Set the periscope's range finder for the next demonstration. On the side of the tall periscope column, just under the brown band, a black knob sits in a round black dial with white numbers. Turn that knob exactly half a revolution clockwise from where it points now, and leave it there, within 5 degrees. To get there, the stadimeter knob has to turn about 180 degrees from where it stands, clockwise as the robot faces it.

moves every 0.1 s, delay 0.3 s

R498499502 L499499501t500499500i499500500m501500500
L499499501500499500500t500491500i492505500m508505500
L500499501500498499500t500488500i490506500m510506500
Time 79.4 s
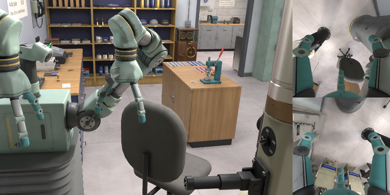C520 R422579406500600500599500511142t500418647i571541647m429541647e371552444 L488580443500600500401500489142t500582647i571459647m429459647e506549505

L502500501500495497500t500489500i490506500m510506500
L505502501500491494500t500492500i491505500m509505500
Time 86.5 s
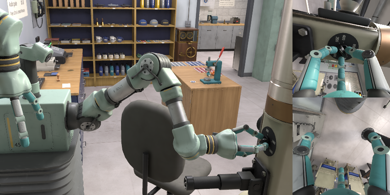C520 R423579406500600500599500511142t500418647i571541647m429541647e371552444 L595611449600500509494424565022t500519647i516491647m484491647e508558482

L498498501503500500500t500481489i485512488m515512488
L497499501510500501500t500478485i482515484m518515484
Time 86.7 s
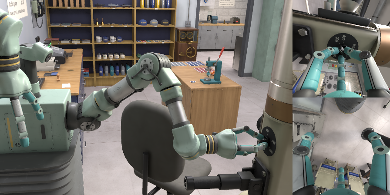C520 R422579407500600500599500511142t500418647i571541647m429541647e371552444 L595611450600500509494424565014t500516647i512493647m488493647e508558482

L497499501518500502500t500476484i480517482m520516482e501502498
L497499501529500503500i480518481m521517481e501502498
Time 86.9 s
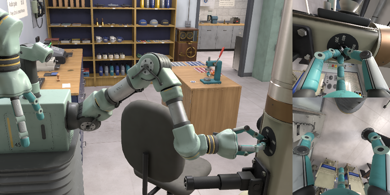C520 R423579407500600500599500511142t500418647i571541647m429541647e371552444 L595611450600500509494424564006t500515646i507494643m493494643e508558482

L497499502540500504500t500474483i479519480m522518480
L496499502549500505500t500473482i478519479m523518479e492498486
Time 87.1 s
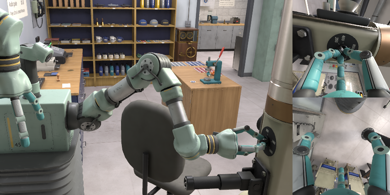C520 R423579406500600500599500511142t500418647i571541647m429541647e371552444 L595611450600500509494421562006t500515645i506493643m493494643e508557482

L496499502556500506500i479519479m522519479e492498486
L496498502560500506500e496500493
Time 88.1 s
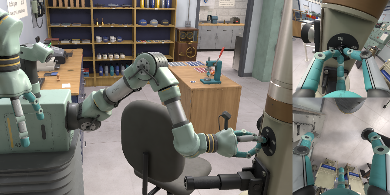C520 R423579407500600500599500511142t500418647i571541647m429541647e371552444 L595610451600500509507437422006t500515645i506494643m494494643e505556479

L497497500558500506500i482521481m519519481e500501498
L497498500553500506500t500472480m519520480e500502499
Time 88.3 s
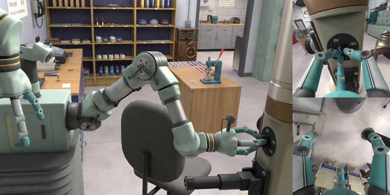C520 R423579406500600500599500511142t500418647i571541647m429541647e371552444 L595610451600500509509471405006t500515645i506494643m494494643e505556479

L497498500547500505500t500471479i481522480m520520480e501501499
L496498500539500504500i481522479e502502500
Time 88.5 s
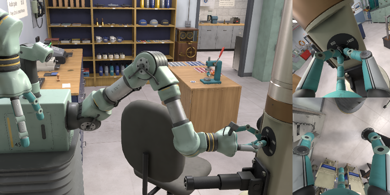C520 R423579406500600500599500511142t500418647i571541647m429541647e371552444 L595610451600500509509508401006t500515645i506494643m494494643e505555479

L496499500531500503500e503502501
L496499500521500503500t500472480m520521480e503503501
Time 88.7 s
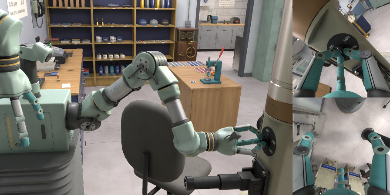C520 R422579406500600500599500511142t500418647i571541647m429541647e371552444 L595609451600500509508540409006t500515645i506494643m494494643e505555479

L496499500513500502500e502502499
L496499501507500501500
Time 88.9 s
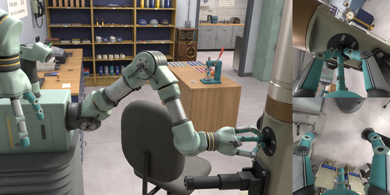C520 R423579406500600500599500511142t500418647i571541647m429541647e371552444 L595609451600500509507566425006t500515645i506494643m494494643e505555480

Lt500471479i482523480m519521480
hold
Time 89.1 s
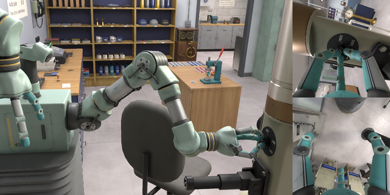C520 R423579406500600500599500511142t500418647i571541647m429541647e371552444 L595609451600500509506575434006t500515645i506494643m494494643e505555480

hold
hold
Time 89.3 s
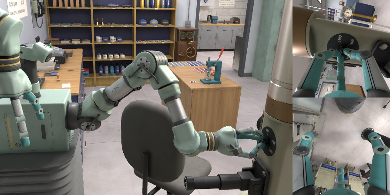C520 R423579407500600500599500511142t500418647i571541647m429541647e371552444 L595609451600500509506577436005t500515645i506494643m494494643e505555480

Lt500484491i489510491m511510491
Lt500499500i499500500m501500500
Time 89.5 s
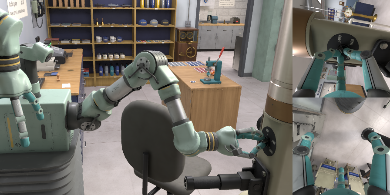C520 R423579406500600500599500511142t500418647i571541647m429541647e371552444 L595609451600500509506577437005t500515645i506494643m494494643e505555480

Lt500502500i501499500m499499500
L497499501t500503500i502499500m498499500
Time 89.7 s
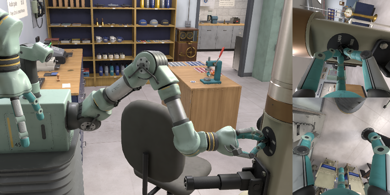C520 R423579406500600500599500511142t500418647i571541647m429541647e371552444 L595609451600500509506577437005t500515645i506494643m494494643e505555480

Lt500503499i503499499m497499499
Lt500508500i510496501m490496501
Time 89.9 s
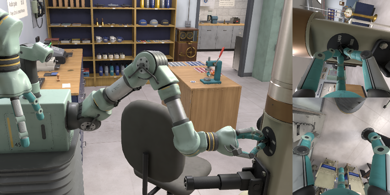C520 R423579406500600500599500511142t500418647i571541647m429541647e371552444 L595609451600500509506577437007t500515645i507493643m493494643e505555480

Lt500507501i514495502m486495502
Li512496503m488496503
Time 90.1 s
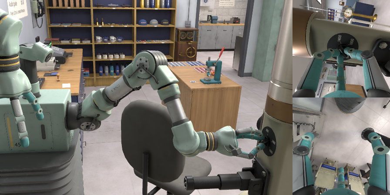C520 R422579406500600500599500511142t500418647i571541647m429541647e371552444 L595609451600500509506577437011t500518645i508492644m492492644e505555480

Lt500502501
hold
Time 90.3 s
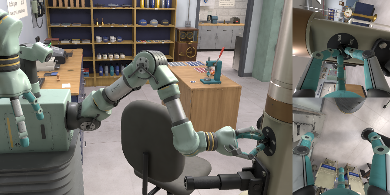C520 R422579407500600500599500511142t500418647i571541647m429541647e371552444 L595609451600500509506577437016t500520645i511491643m489491643e505555480

L497498501t500509501i508496501m492496501
L495498501
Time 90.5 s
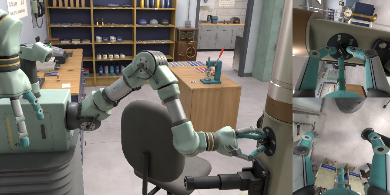C520 R422579406500600500599500511142t500418647i571541647m429541647e371552444 L595609451600500509506577437033t500525646i521487646m479488646e505555480

L490498500t500507500i507496500m493496500
L484498500t500509500i509495500m491494500e500499503
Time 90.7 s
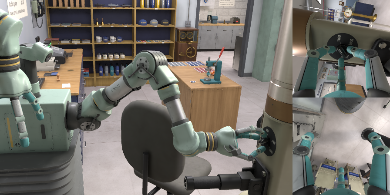C520 R422579406500600500599500511142t500418647i571541647m429541647e371552444 L595609451600500509506577437035t500526646i522487646m478487646e505555480

L477498499t500506500i506497500m494496500e498497503
L472498499t500512500i511494500m489493500e495495500
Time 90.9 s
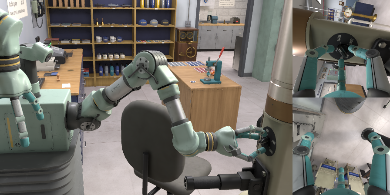C520 R423579406500600500599500511142t500418647i571541647m429541647e371552444 L594609451600500509506577437049t500533647i528484647m472484647e504555480

L469497498t500505500i505497500m495497500e492494496
L469498498t500511500i510494500m490494500e494495498
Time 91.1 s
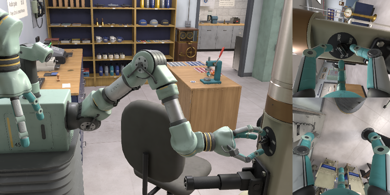C520 R423579406500600500599500511142t500418647i571541647m429541647e371552444 L592609451600500509506577437055t500535647i531482647m470483647e504554480

L474498498t500508500e497498501
L481498499e499500501
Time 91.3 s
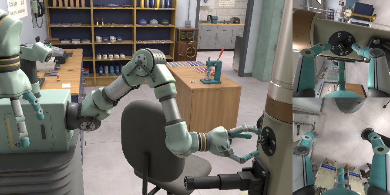C520 R423579407500600500599500511142t500418647i571541647m429541647e371552444 L588609450600500509506577437066t500541647i535480647m465480647e503553481

L489498500e501501500
Le501501498
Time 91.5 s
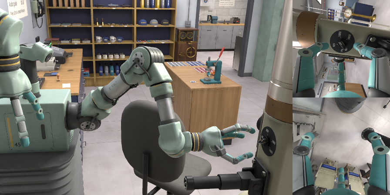C520 R422579406500600500599500511142t500418647i571541647m429541647e371552444 L581609450600500509506577437080t500548647i541476647m459476647e501551481

L498498501500500500500
hold
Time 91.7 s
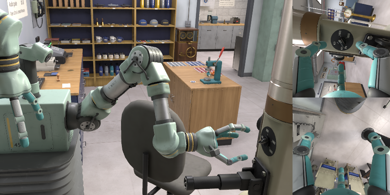C520 R422580406500600500599500511142t500418647i571541647m429541647e372552444 L578609449600500509505577437087t500551647i544475647m456474647e501551481

hold
hold
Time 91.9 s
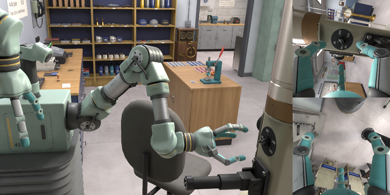C520 R423579407500600500599500511142t500418647i571541647m429541647e372552444 L577609449600500509506577437088t500552647i545474647m455474647e501551481

hold
hold
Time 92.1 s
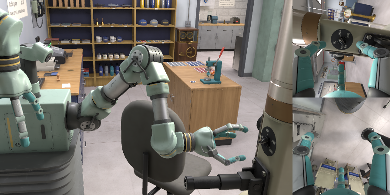C520 R423579406500600500599500511142t500418647i571541647m429541647e371552444 L577609449600500509505578437088t500552647i545474647m455474647e501551481

hold
hold
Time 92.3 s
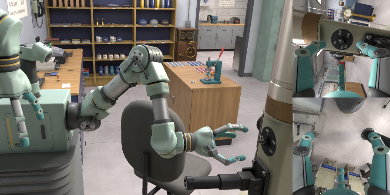C520 R422579406500600500599500511142t500418647i571541647m429541647e371552444 L577609449600500509506578437088t500552647i545474647m455474647e501551481

hold
hold
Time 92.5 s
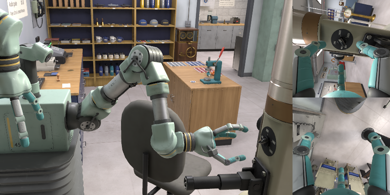C520 R422579406500600500599500511142t500418647i571541647m429541647e371552444 L577609449600500509506578437088t500552647i545474647m455474647e501551481

hold
hold
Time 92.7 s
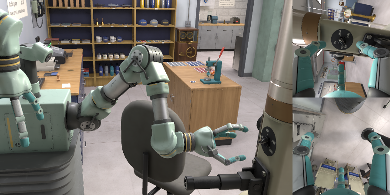C520 R423579406500600500599500511142t500418647i571541647m429541647e371552444 L577609449600500509506578437088t500552647i545474647m455474647e501551481

done
